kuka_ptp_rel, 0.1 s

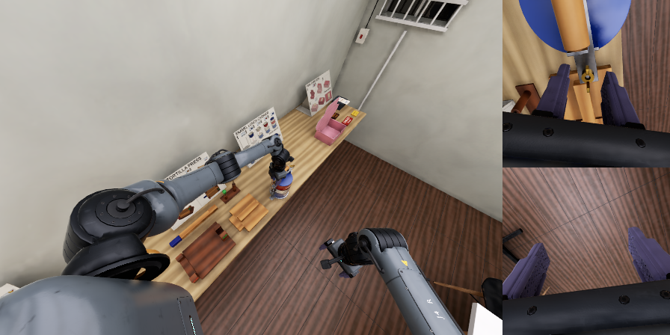R joints 78 5 -103 66 -72 -5 152, 515 -15 314, 0 0 -100, 0 100 0, 94. L joints 48 29 -28 30 -68 -47 -124, 569 431 230, 0 0 -100, -9 -100 0, 39. Torso joints 724. Base. Head 60 54. Camera 197 63 1048, 29 51 -81, 87 -50 0

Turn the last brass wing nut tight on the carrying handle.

L: GRIP(38.8)
